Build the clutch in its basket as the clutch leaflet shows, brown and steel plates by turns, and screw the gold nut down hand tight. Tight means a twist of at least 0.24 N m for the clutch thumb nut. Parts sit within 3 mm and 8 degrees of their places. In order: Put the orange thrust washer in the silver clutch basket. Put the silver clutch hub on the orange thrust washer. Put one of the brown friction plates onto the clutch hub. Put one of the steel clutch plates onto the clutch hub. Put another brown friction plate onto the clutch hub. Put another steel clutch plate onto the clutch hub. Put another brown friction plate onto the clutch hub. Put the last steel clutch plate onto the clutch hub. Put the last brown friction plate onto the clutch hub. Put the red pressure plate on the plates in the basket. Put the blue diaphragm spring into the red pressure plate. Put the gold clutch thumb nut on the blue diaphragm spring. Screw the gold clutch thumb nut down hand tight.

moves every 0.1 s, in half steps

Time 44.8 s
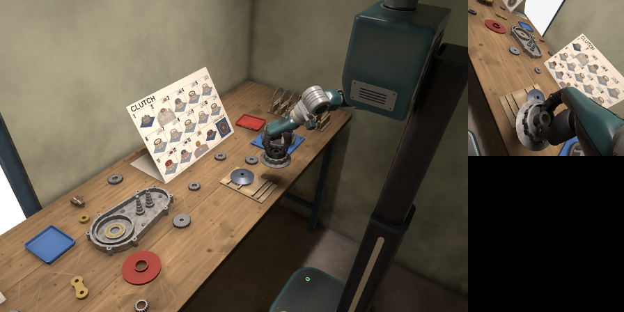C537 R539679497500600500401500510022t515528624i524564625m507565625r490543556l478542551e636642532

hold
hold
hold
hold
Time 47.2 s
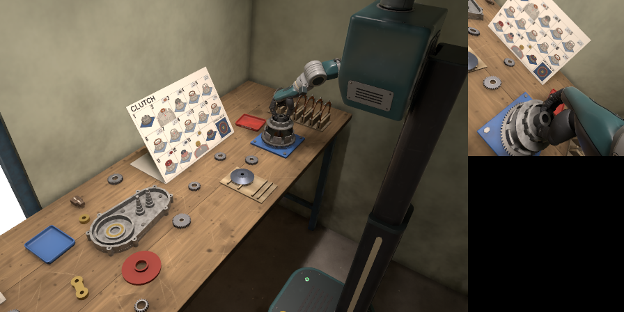C537 R550682561500600500407500537022t515528624i524565625m506565625r490543556l478542551e653610557

hold
hold
hold
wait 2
R501496494
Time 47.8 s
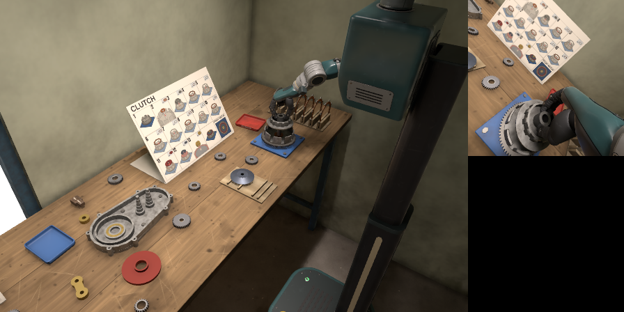C537 R550682561500600500407500537022t515528624i524565625m506565625r490543556l478542551e653610557

hold
hold
R502498496
hold
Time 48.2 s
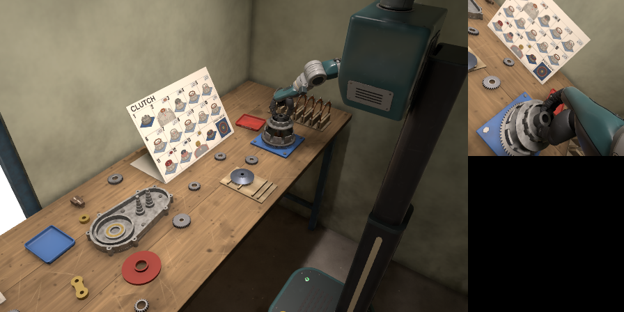C537 R550682561500600500407500537022t515528624i524565625m506565625r490543556l478542551e653610557

hold
R499502496503500500500
R499506493506498501500t501518495m500489495
R499510493504496502500
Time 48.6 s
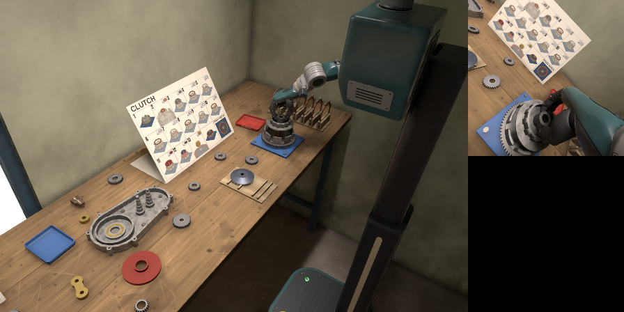C537 R550683560500600502407499536022t515528624i524564625m506565625r490543556l478542551e653611556

R501510494
R502510496
R500510497
R500510497
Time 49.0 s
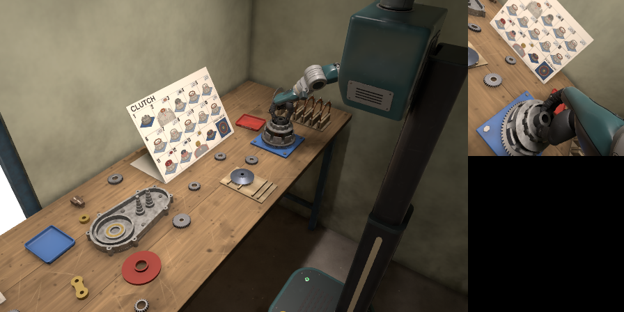C537 R550686560499600502406499535022t515528624i524564625m506565625r490543556l478542551e653612555

R500510497
R500510497
R500510497
R500508497
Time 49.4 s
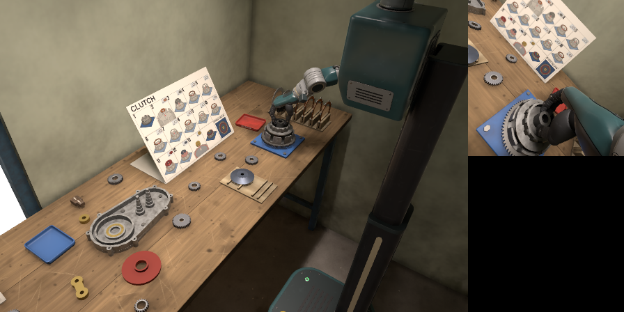C537 R550688560499600502406499535022t515528624i524564625m506565625r490543556l478542551e652614555

R500508497
R500508497
R500510497
R500510497
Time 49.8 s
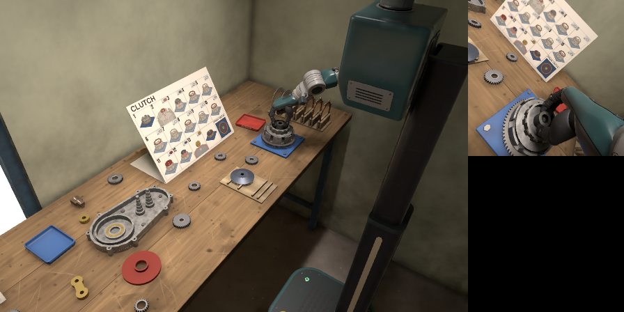C537 R550690560499600502406498535022t515528624i524564625m506565625r490543556l478542551e652615554

R502510496
R502510496
R502510496
R502510496
